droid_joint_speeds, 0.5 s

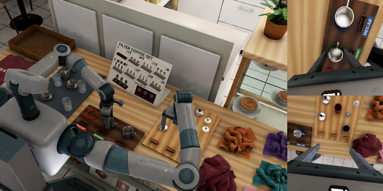R joints 106 85 -88 116 -81 105 -148, 428 -522 236, 0 0 -100, 0 -100 0, 128. L joints 91 2 -103 108 87 -77 34, 447 -103 49, 0 0 -100, -95 -32 0, 74. Torso joints 649. Base. Camera -382 -718 1381, 61 29 -73, 46 -89 3

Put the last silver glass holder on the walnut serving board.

[0.00, 0.00, 0.00, 0.00, 0.00, 0.00, 0.00, 0.00, 0.18, 0.12, 0.16, 0.09, 0.22, -0.12, 0.11, 0.42, 0.001, 0.000, 0.000, 0.000]
